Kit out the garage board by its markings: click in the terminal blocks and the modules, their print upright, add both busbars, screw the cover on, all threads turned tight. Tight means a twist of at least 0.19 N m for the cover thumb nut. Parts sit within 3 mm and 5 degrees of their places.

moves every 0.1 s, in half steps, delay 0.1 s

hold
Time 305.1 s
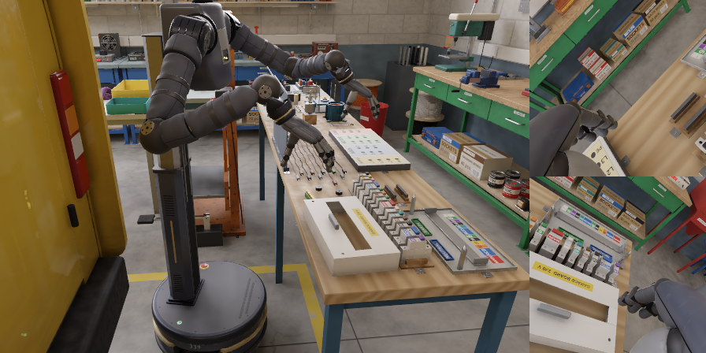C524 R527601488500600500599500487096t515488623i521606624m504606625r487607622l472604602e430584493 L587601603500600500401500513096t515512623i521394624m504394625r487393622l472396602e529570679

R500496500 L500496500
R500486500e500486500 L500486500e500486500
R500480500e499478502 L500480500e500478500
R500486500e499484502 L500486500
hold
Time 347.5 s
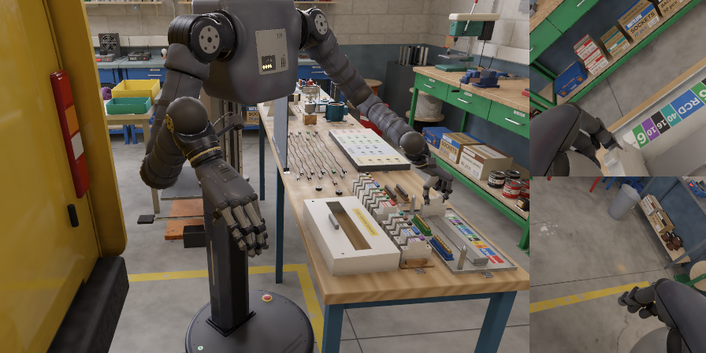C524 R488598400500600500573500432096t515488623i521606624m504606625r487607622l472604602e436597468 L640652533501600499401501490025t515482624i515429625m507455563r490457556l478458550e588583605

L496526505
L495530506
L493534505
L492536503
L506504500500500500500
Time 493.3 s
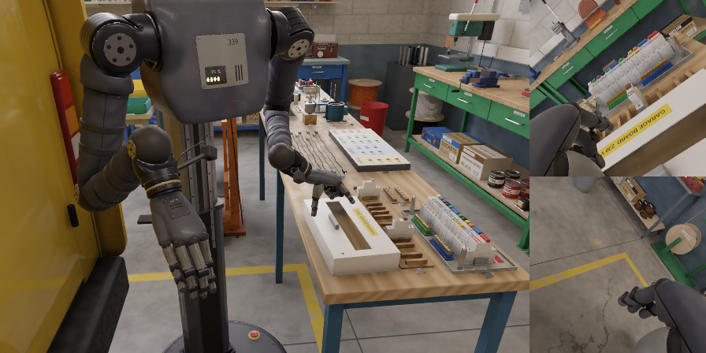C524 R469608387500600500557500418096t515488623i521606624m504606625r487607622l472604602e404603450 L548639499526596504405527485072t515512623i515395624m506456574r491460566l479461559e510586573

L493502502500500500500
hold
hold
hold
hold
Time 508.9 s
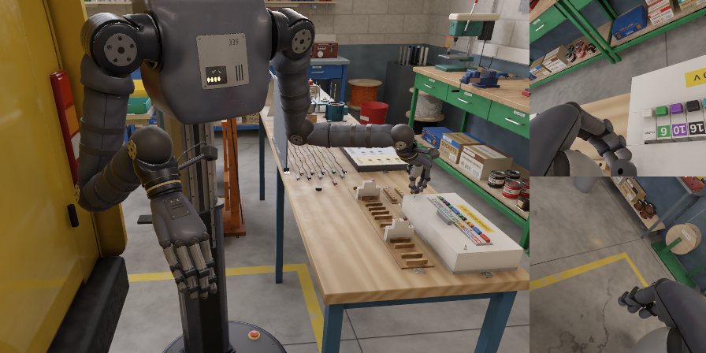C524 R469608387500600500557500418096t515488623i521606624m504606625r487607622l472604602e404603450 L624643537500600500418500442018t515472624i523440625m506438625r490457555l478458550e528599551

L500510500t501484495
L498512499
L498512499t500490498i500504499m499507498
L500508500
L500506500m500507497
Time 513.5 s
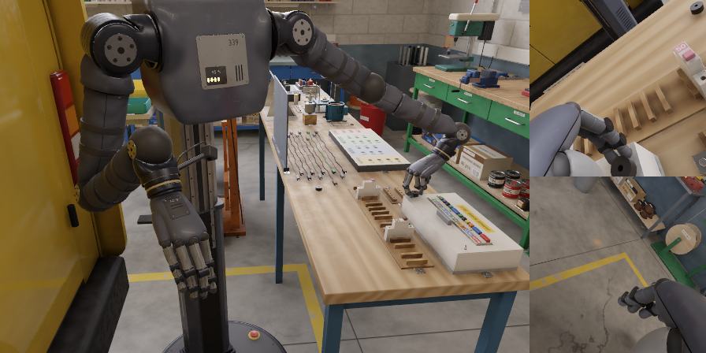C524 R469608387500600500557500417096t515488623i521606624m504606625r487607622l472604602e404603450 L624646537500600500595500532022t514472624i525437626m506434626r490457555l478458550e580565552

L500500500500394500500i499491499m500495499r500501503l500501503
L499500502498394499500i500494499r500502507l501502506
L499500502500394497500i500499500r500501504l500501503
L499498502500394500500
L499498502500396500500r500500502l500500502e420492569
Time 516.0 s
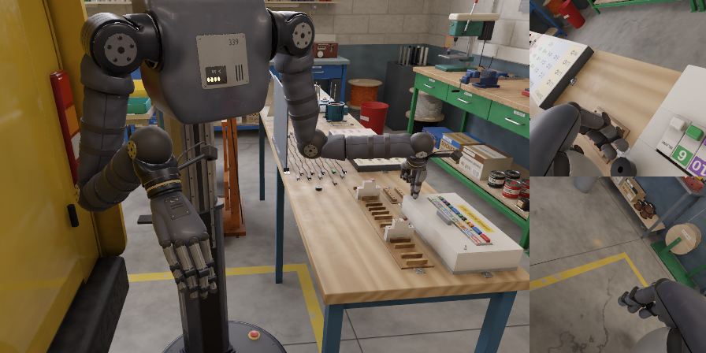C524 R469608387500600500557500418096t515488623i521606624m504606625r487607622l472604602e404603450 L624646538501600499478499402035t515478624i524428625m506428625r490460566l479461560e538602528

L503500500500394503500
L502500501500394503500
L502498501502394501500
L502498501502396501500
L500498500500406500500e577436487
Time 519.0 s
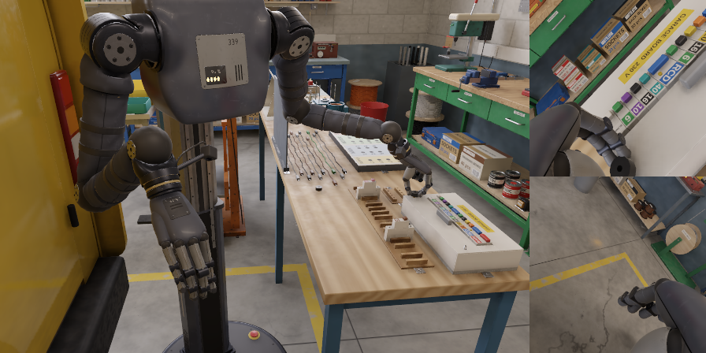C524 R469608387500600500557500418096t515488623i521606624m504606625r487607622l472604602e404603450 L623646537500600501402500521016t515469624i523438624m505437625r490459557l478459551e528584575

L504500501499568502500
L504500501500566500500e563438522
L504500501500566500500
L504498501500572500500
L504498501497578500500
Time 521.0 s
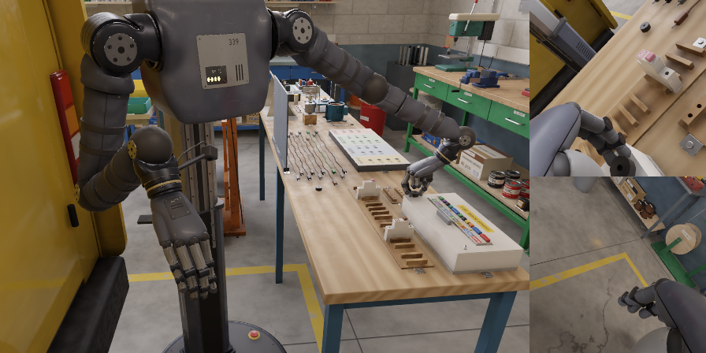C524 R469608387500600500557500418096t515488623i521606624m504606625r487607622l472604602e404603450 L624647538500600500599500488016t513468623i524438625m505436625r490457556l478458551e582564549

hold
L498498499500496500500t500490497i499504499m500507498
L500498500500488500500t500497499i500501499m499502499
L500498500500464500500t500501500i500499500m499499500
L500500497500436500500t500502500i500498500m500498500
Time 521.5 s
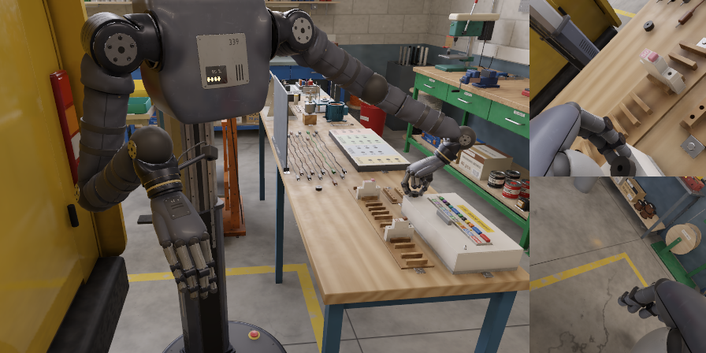C524 R469608387500600500557500418096t515488623i521606624m504606625r487607622l472604602e404603450 L624647538500600500600500492018t513469623i524437625m506435626r490457556l478458551e582565549

L498500499500414500500t500503500i500497500m500497500
L498500499501402498500t500505500i499496500m500496500
L499500502501398498500t501507500i499493500m500495499r500501502l500501501e460496574
L500500503498396499500t502505501i500495501r500502506l501502505
L499500502498394499500t502503501r500502505l500502504
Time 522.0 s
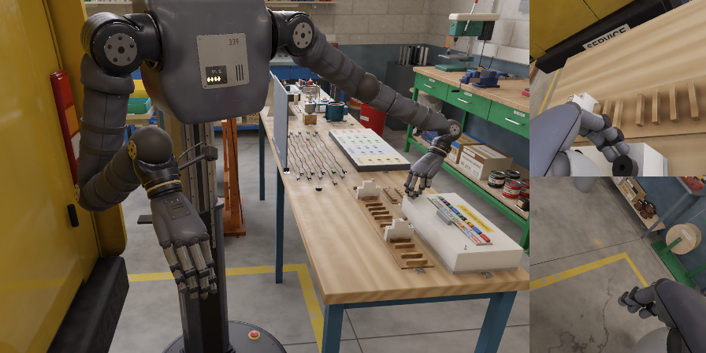C524 R469608387500600500557500418096t515488623i521606624m504606625r487607622l472604602e404603450 L624647537500600501575499566029t513475624i524431625m506430626r490457556l478458551e576565559

L497500500500394500500r500502504l501502506
L499498502500394500500r500502503
L500500500498396499500r500501503l501501504e417496569
L499500502500404497500
L499500502501414498500r500500502
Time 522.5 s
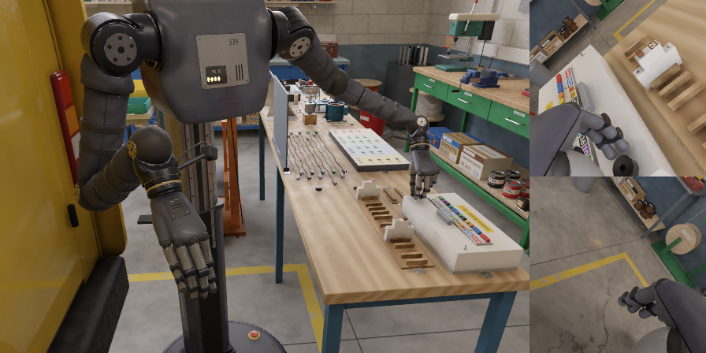C524 R469608387500600500557500418096t515488623i521606624m504606625r487607622l472604602e404603450 L624647537499600500485500599034t515478625i524429626m506428625r490461563l479461558e556565580

L497502500501424498500r500500502
L497502497500434500500e472486521
L498500496498440499500r500499501e456524505
L500500497498440499500e441556489
L500500500500440500500
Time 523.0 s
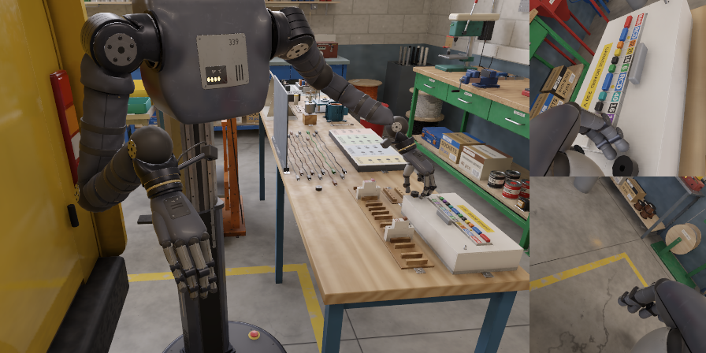C524 R469608387500600500557500418096t515488623i521606624m504606625r487607622l472604602e404603450 L624647537500600500425500566034t515478625i524429626m506428625r490461566l479461559e544563587

L500500500500434500500
L500500500500422500500
L500500500503412500500
L501500498503404500500
L501500498502398501500
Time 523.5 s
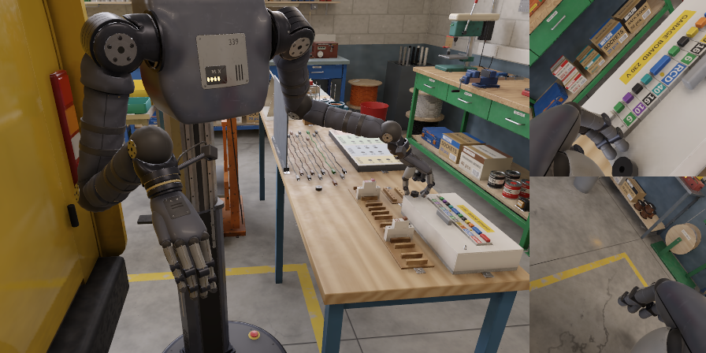C524 R469608387500600500557500418096t515488623i521606624m504606625r487607622l472604602e404603450 L624646537500600499400500503034t515478625i524429626m506428625r490460566l479461559e527587572

L500502500502394501500
L500502500502394501500e532544377
L500502497502394501500e553522392
L500500500503394503500
L502500501503394503500
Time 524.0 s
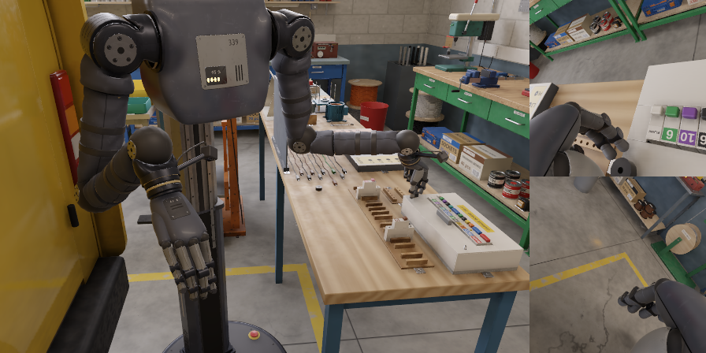C524 R469608387500600500557500418096t515488623i521606624m504606625r487607622l472604602e404603450 L624646537501600499443499418034t515478625i524429626m506428625r490460566l479461559e530602538

L501500498502394501500
L500500497502396501500
L498500499500396503500
L502500501500394503500
L502500501499394502500
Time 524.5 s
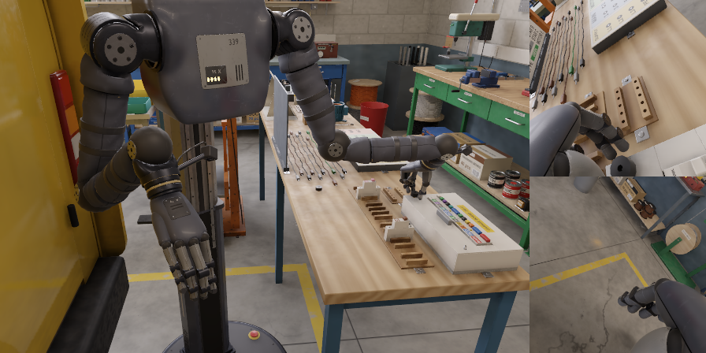C524 R469608387500600500557500418096t515488623i521606624m504606625r487607622l472604602e404603450 L624647537501600500538500407034t515478625i524429626m506428625r490460566l479461559e552597514

L500498500500396500500
L500498500502406501500e578438495
L500498500500444503500
L500498497500482500500
hold
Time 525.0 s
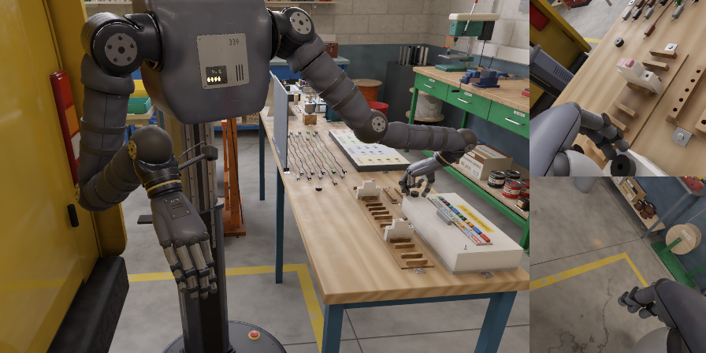C524 R470608387500600500557500418096t515488623i521606624m504606625r487607622l472604602e404603450 L624647537500600500594500467034t515478625i524429626m506428625r490460566l479461559e573582510

hold
L499500502500504500500t500494500i500506500m500504501
L502500501500512500500t500487500i500513500m500511501e495502488
L502500501500538500500m500512500
L500500500500564500500t500495500m500506500e455534475
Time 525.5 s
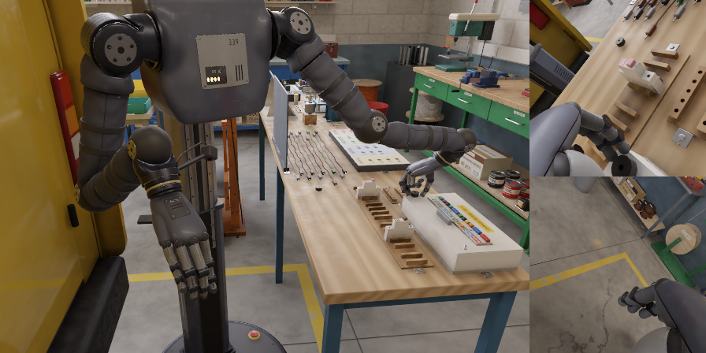C524 R469608387500600500557500418096t515488623i521606624m504606625r487607622l472604602e404603450 L624646537500600500593500464024t515473625i524434626m506432626r490460566l479461559e572582509

L500500500500584500500t501495498i498506498m500503498
L500502500500598500500t502485494i498509496m500507496r500500498l500499498
L500502500500602500500t503475491i497513495m500511495r500500497l501500497
L502500501500602500500t503473490i498515495m500511495l501500497e404556542
L502500501498602499500t502474490r500500497l501499497
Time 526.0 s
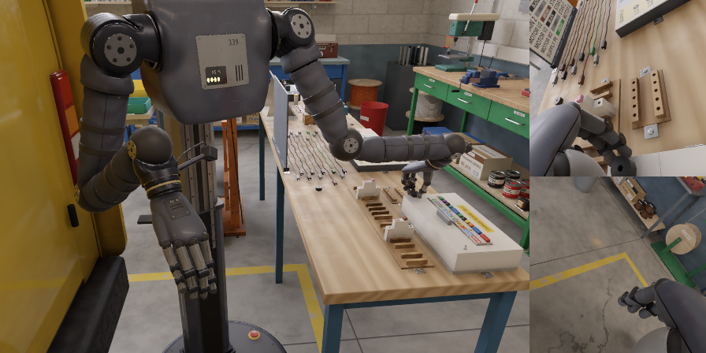C524 R469608387500600500557500418096t515488623i521606624m504606625r487607622l472604602e404603450 L624647537500600500540500408017t515469624i524437626m506437625r490460564l479461558e554595506

L502500501498604499500r500500497l501500497
L502500501500604500500l500500498e416524583
L503500503501602498500i496513495r500500497l500500498e429510620
L503500503498602499500e441494637
L503500503497602500500
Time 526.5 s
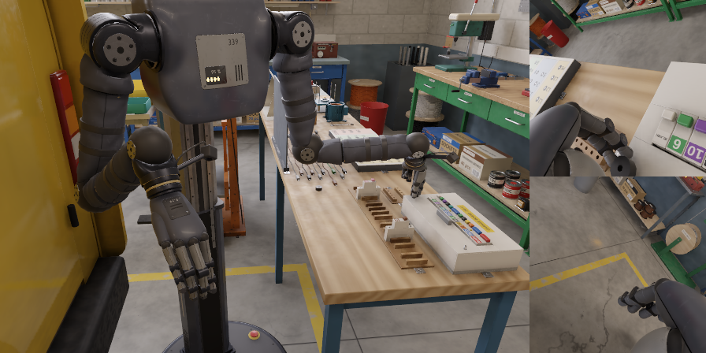C524 R469608387500600500557500418096t515488623i521606624m504606625r487607622l472604602e404603450 L624647537500600501446500416016t515469624i525439626m506437625r490460560l479461554e530604528

L503500503498602499500r500499498l500499498e470466630
L503500503498602499500
L503500503497602500500
L505500504497600500500r500499499l500499499
L505500504498590499500
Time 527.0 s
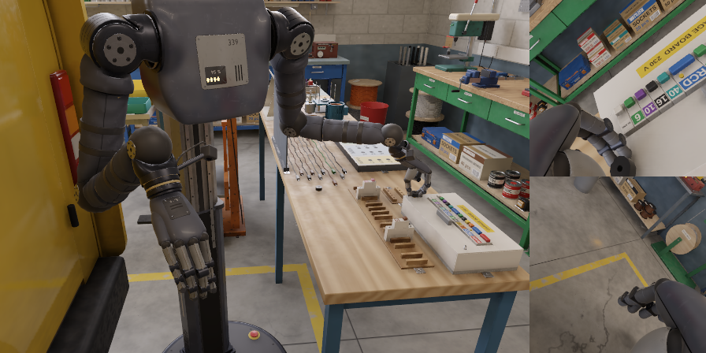C524 R469608387500600500557500418096t515488623i521606624m504606625r487607622l472604602e404603450 L623647537500600501400500498016t515469624i524438626m506437625r490459557l478459552e524593564

L504500501498580499500
L504500501499574502500r499499499l500499500
L504500501499570502500e569430530
L504500501500570500500
L504500501500574500500
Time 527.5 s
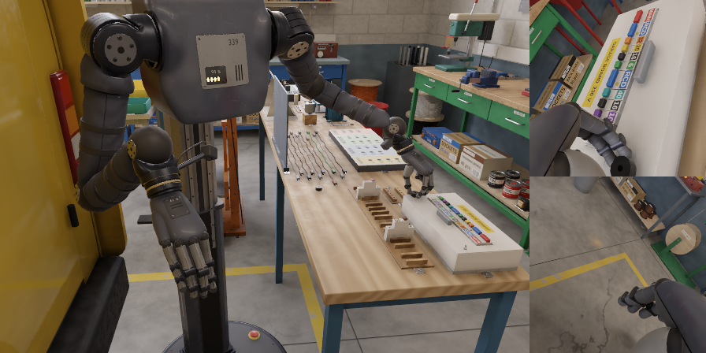C524 R469608387500600500557500418096t515488623i521606624m504606625r487607622l472604602e404603450 L623647537499600500427499568016t516469624i524438626m506438625r490458556l478458551e541568585

L504498501498580499500
L504498498497588500500
L504500498499598502500
L504500498500602500500
L503498497500604500500e593484432
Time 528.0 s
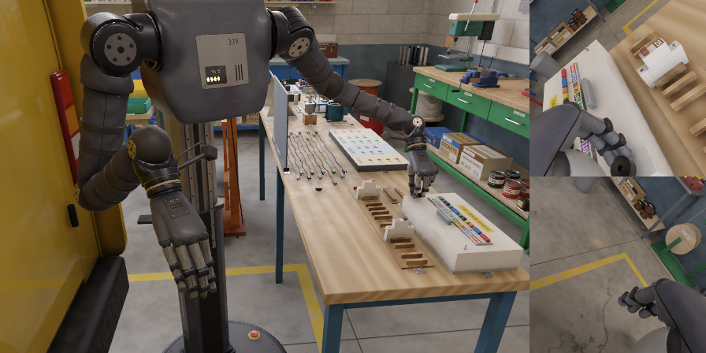C524 R469608387500600500557500418096t515488623i521606624m504606625r487607622l472604602e404603450 L623647538500600500497500600016t516469624i524437626m506438625r489458556l478458551e556568577

L503498497502604501500t499475490m500509496r500499499
L501498498500604503500
L501498498500604503500
L501498498502602501500
L501496498500602500500
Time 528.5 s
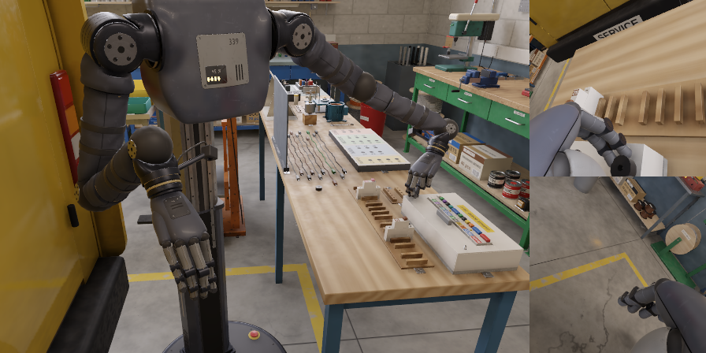C524 R469608387500600500557500418096t515488623i521606624m504606625r487607622l472604602e404603450 L624647538501600500582500558016t516468624i524437626m506438625r490457556l478458551e577565557

L501496498502604501500
L501496498502578501500
L501496498502534501500
hold
hold
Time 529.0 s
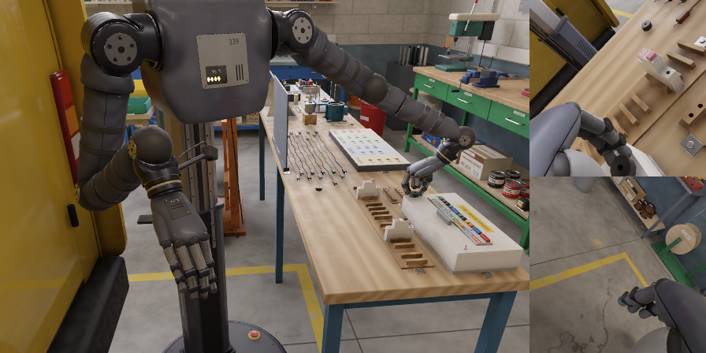C524 R469608387500600500557500418096t515488623i521606624m504606625r487607622l472604602e404603450 L624647537500600500599500488016t516468624i524437626m506437625r490457556l478458551e581565549

hold
hold
Lt499476491m500511496
hold
L500496497
hold
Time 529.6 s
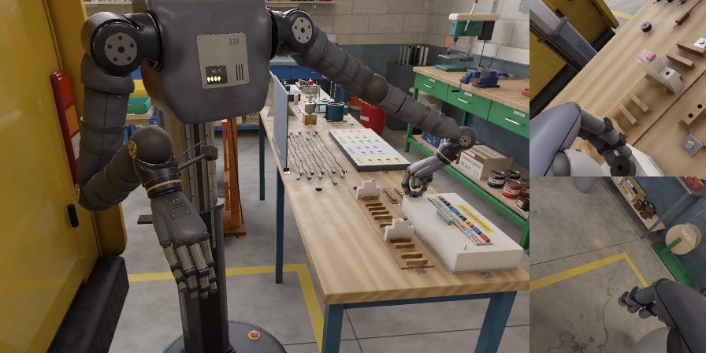C524 R469608387500600500557500418096t515488623i521606624m504606625r487607622l472604602e404603450 L624647538500600500599500489016t515468624i524437626m506437625r490457556l478458551e582565548

L500496497
hold
Lt500483494i498510497m500508497
L500496497500496500500t500495498i500503499m500502499
L500496497500486500500t500501500i500499500m500499500
L500498497500462500500t500502500i500498500m500498500
L498498499500436500500t500503500i499497500m500497500
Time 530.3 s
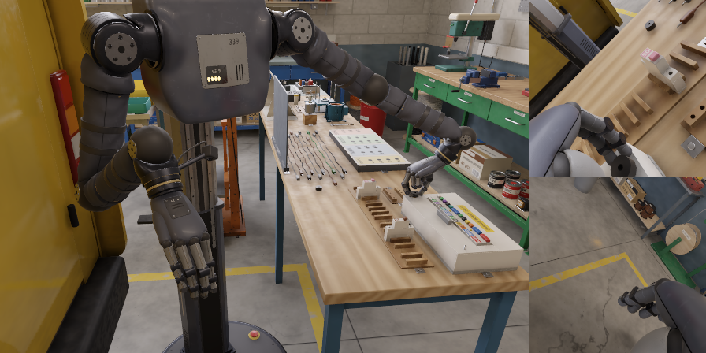C524 R470608387500600500557500418096t515488623i521606624m504606625r487607622l472604602e404603450 L624647537500600500600500493019t515469624i525435626m506435626r490457556l478458551e582565548

L499500502500414500500t500504500i499496500m500496500r500500501
L500500503501402498500t500509500i499493499m500494500r500501502l500500503
L499500502500396500500t500507500i500495499r500502506l501502505e458498577
L499500502498396499500t500504500r500501504l501503506
L499500502500396500500r501503504l501501503
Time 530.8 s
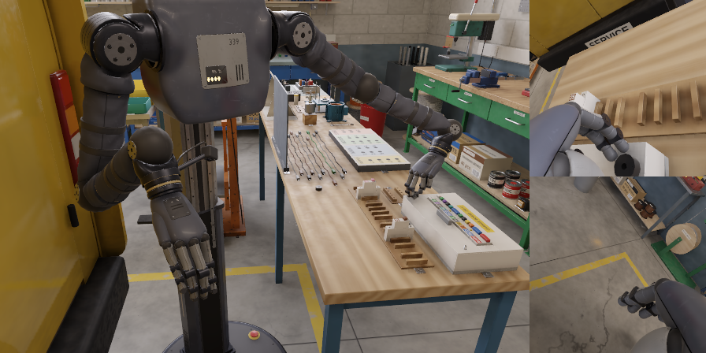C524 R469609387500600500557500417096t515488623i521606624m504606625r487607622l472604602e404603450 L624647537500600500574500568034t514478624i524428625m506429626r490458558l478458553e576565559

L499500502500396500500t501500500r500502503l500500502
L497500500501394498500i500501500r500501503l500500502
L497500500501396498500r500500502
L499500502500404497500r500500502e428492554
L499502502500412497500r500499502l501500501
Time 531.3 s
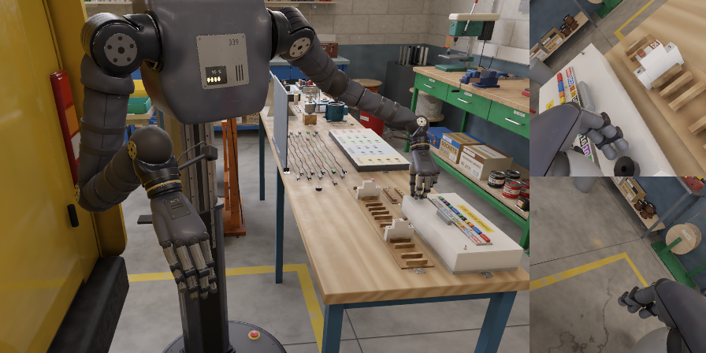C524 R469608387500600500557500418096t515488623i521606624m504606625r487607622l472604602e404603450 L624646537499600501483499599035t515478624i524428625m506428626r490461564l478460558e555566579

L497502500501422498500
L497502497500432500500l500501501e463498518
L498500496498438499500e446538499
L500500497498438499500e436564482
L501498498500438500500
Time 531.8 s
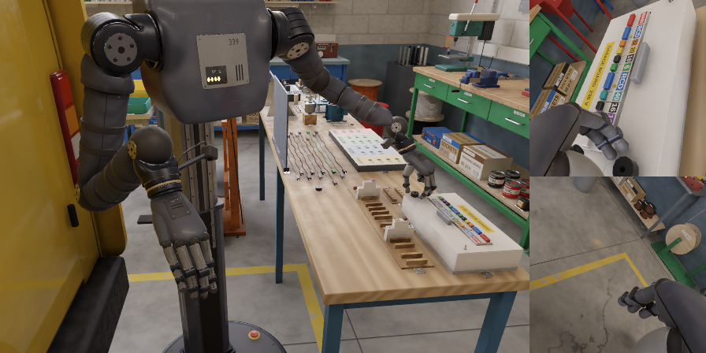C524 R469608387500600500557500418096t515488623i521606624m504606625r487607622l472604602e404603450 L624647537500600500423499564035t515478624i524429625m506428626r490460566l478461560e542566586

L500500500500428500500l501500500
L500500500501416498500
L500502500503408500500
L501500498502402501500
L501500498502396501500
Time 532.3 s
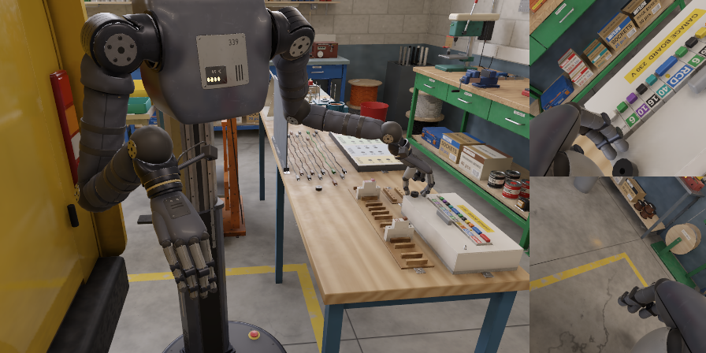C524 R469608387500600500557500418096t515488623i521606624m504606625r487607622l472604602e404603450 L624646537500600499400500496035t515478624i524429625m506428626r490460566l479461560e526590568

L500502500502394501500e520552369
L500502500502394501500e541532385
L501502498502396501500
L501500498503396503500
L501500498503396503500
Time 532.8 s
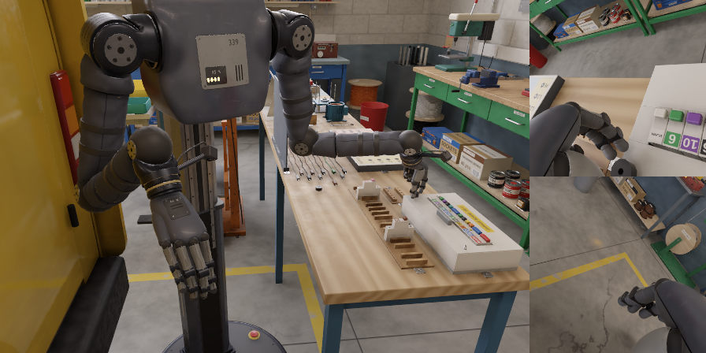C524 R469608387500600500557500418096t515488623i521606624m504606625r487607622l472604602e404603450 L624646537501600498448499414035t515478624i524429625m506428626r490460566l479461560e531603534

L501500498502396501500
L500500500502394501500
L500500500500394503500
L500498500500396503500
L500498500500396503500
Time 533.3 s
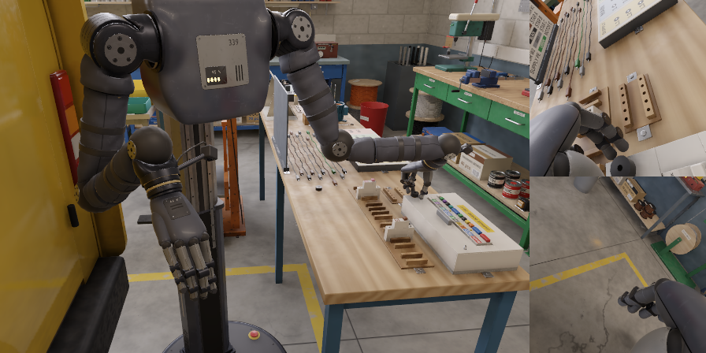C524 R469608387500600500557500418096t515488623i521606624m504606625r487607622l472604602e404603450 L624647537501600500544499410035t515478624i524429625m506428626r490460566l479461560e554596511

L502498501500396500500
L500498500500416500500e568442500
L500498500500458500500
hold
L498500499500500500500
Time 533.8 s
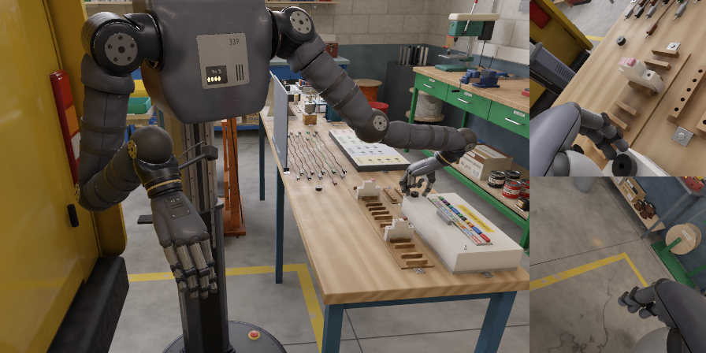C524 R470608387500600500557500418096t515488623i521606624m504606625r487607622l472604602e404603450 L624646537500600500595500468035t515478624i524429625m506428626r490460566l479461560e573581509

hold
hold
hold
hold
L500502503
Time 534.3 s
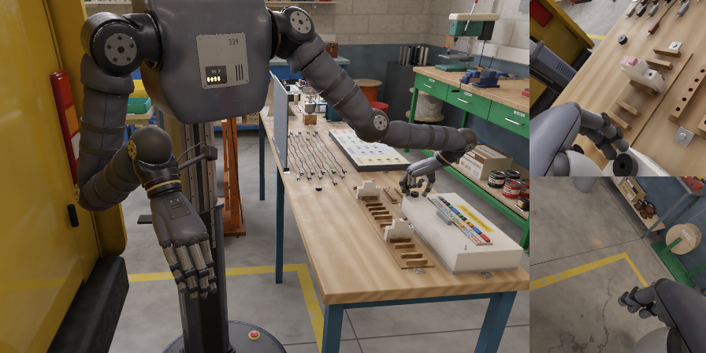C524 R469608387500600500557500418096t515488623i521606624m504606625r487607622l472604602e404603450 L624646537500600500595500468035t515478624i524429625m506428626r490460566l479461560e573581509

L500502503
hold
hold
L500500500500504500500t500495500i500505500m501507499
L500500500500512500500t500489500i500511500m501513499e495504488
L499500502500536500500t500489500i500511500
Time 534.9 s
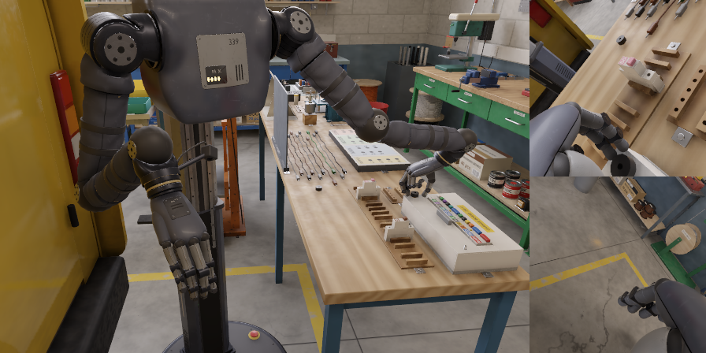C524 R469608387500600500557500418096t515488623i521606624m504606625r487607622l472604602e404603450 L624647537500600500594500467033t515478624i524430625m506429626r490460566l479461560e573581509

L500500500500562500500t500491500i500505500m500499500e455534472
L503500500501586498500t500500499i499500500m499502499
L503502500501600498500t501491497i498504498m499506497r500500498l500500498
L500502500500604500500t501484494i498509497m499512496r500500497
L499500502500606500500t501485495i499508497m500510496l501500497e400556543
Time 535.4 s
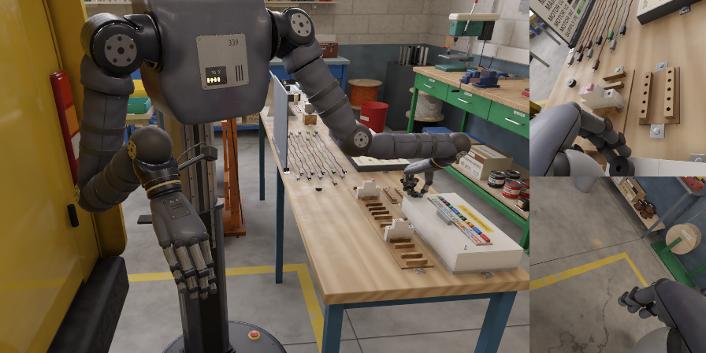C524 R469608387500600500557500418096t515488623i521606624m504606625r487607622l472604602e404603450 L624647538500600500557500418019t516469624i524437625m506435626r490460566l479461559e559592504

L497500500500606500500i499508498m500510497r500500497
L499500502500606500500t500483495r500500497l501499497
L499500502500606500500t500481493i499508497m500511496e414528582
L500500503500604500500t500478492i499509497m500511495r500500497l500500498e426514618
L500500503498604499500t500477492i499510497m500512495l500500498e440496641
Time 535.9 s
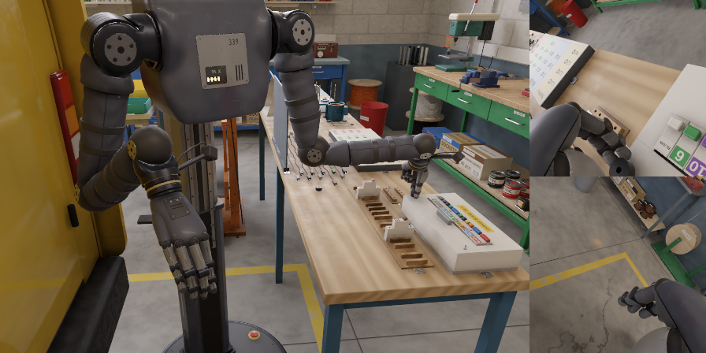C524 R469609387500600500557500418096t515488623i521606624m504606625r487607622l472604602e404603450 L624647537500600500460500408016t517469624i523439625m506437625r490460561l479460555e533604520

L500500506498606499500r500499497l500500498
L500500506498606499500t499477491i498509497l500499498e473460640
L503500505498604499500
L503502505499602502500r499499498l500499499
L505500507499596502500
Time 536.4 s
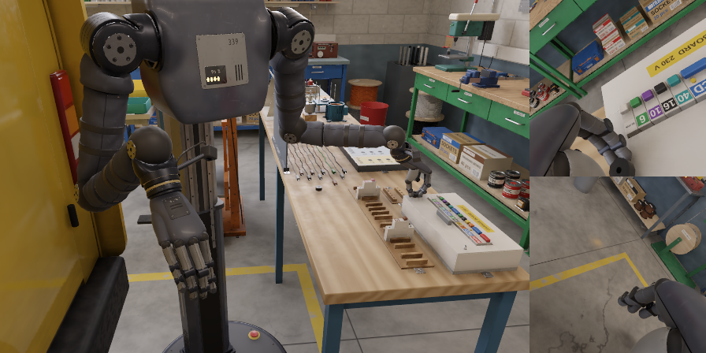C524 R469608387500600500557500418096t515488623i521606624m504606625r487607622l472604602e404603450 L624647537500600501401500484016t516469624i524440625m507437625r490459558l479460552e523596557

L505500507497588500500
L505500507497580500500r500498499l500499499
L505500507500574500500e571416553
L508500506500572500500e561448521
L508500506499572502500
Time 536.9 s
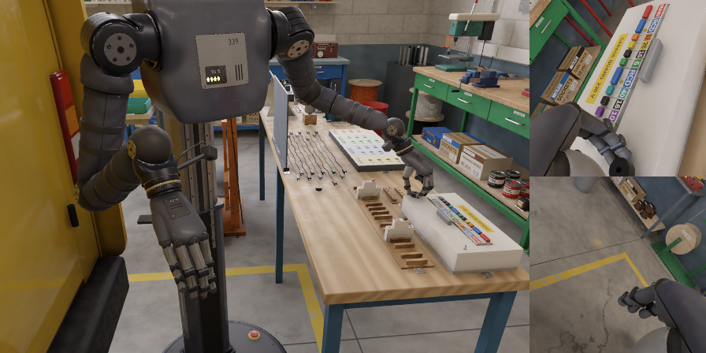C524 R469608387500600500557500418096t515488623i521606624m504606625r487607622l472604602e404603450 L623647537500600501422499562016t516469624i523439625m507437625r490457556l478458551e538572583

L508500506497578500500
L509500505498590499500
L509500502500600500500
L510500501499604502500
L510500501499606502500t498478492e601480431
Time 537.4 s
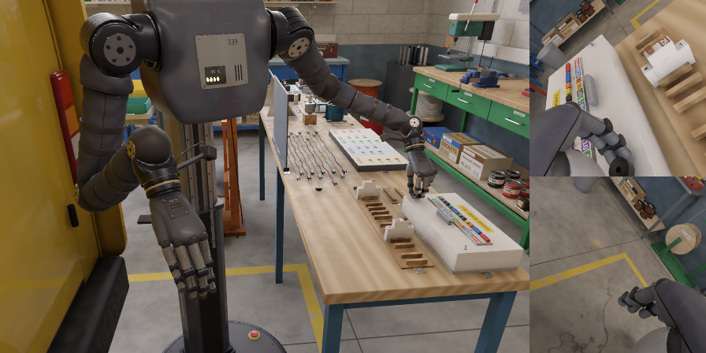C524 R469608387500600500557500418096t515488623i521606624m504606625r487607622l472604602e404603450 L623647537500600501491499600016t516469624i523439625m507437625r490457556l478458551e554569578

L508500499500606500500
L508498499500606500500
L508498499500606500500
L508498499502606501500
L506496500502604501500t495477492m499510496
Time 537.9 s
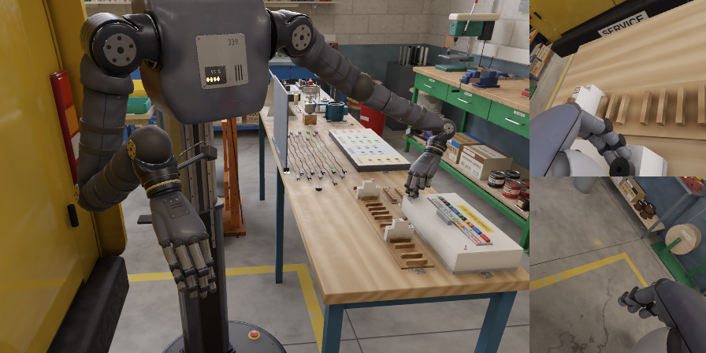C524 R469608387500600500557500418096t515488623i521606624m504606625r487607622l472604602e404603450 L623647538501600500579500561016t518469624i523439625m506438625r490457556l478458551e576566558

L506496500502580501500t492478491
L506498500502540501500
Lt488479492i499511496m501510496
hold
Lt487480492
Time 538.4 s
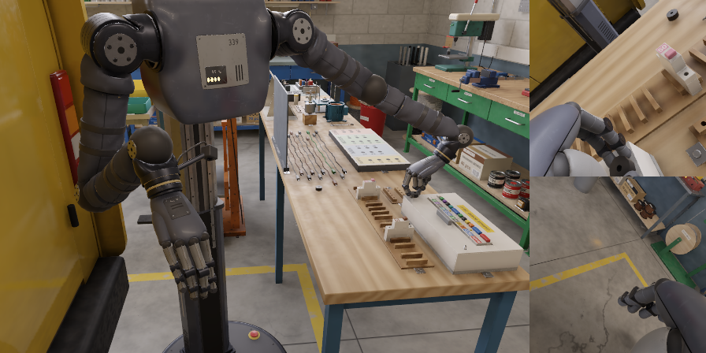C524 R469608387500600500557500418096t515488623i521606624m504606625r487607622l472604602e404603450 L624647538500600500600500508014t522467623i524438625m505438625r490457556l478458551e581565549

L503498500500498500500t493490497i499505499m500506498
L501498498500494500500t500500499i499500500m499500500
L501498498500478500500t500501500i499498500m499499500
L503498500500452500500t500502500i499497500m500497500
L501498498500428500500t499503500i500496500m500496500
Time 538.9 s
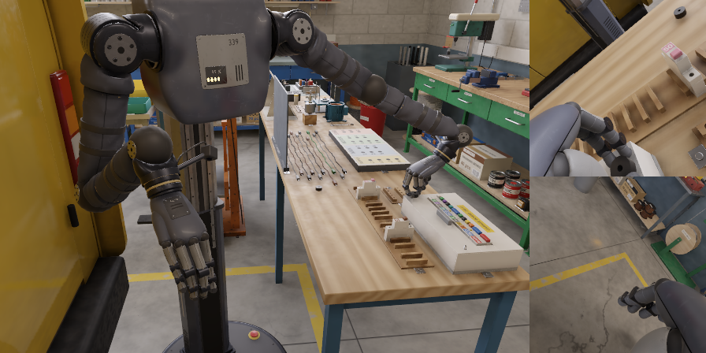C524 R469608387500600500557500418096t515488623i521606624m504606625r487607622l472604602e404603450 L624647538500600500599500517017t523469623i524437625m504437626r490457556l478458551e581566549

L500498500501414498500t498508501i500493500m501492500r500501502l500501501
L500500503501406498500t495511501i500491500m501491500r500503503l501503503
L500500503500404500500t495509501r500501505l500501504e449498575
L499500502498406499500t495505500i499497500m501497500r500501503l500501503
L500498500498406499500r500499505l500499504
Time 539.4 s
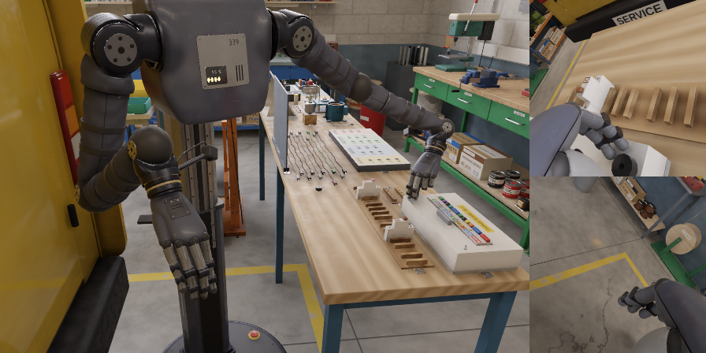C524 R469608387500600500557500417096t515488623i521606624m504606625r487607622l472604602e404603450 L624647537500600501557500582037t518479625i524426625m505427626r490459559l478460554e572566564

L500498500500404500500r500501505l501501504
L499500502500404500500r500501505l501501504
L499500502498426499500
L500498500498466499500
L501500498501492498500
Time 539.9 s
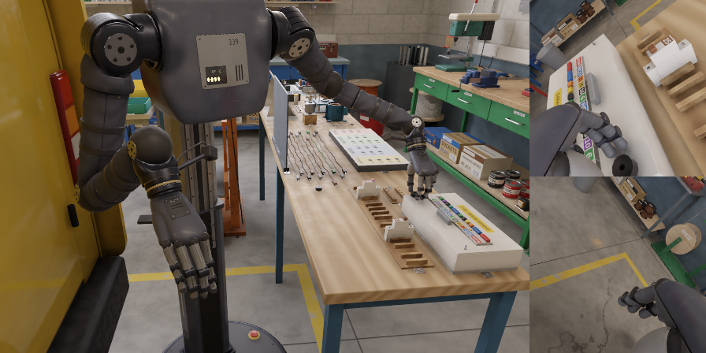C524 R469608387500600500557500418096t515488623i521606624m504606625r487607622l472604602e404603450 L624647538499600500476500597040t516480624i523426625m506426626r490460566l479461559e552567580

hold
hold
L496478502t500509500i500492500m500492500
L486456507t500510500i500490500m500490500e489470528
L461454524500498500500e462466541
